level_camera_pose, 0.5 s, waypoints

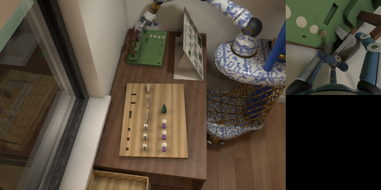R -32 1210 1545, -40 92 1, -91 -40 6, 94, tips 0 26 97, 60 33 146, -61 34 146. Base. Camera 1299, -3 79 61, 100 4 0
R492802636460592501409460506094t500500500i500500500m500500500 B500500500

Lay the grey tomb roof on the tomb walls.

R492805636460591501409460506079t500500499i482497502m517498502
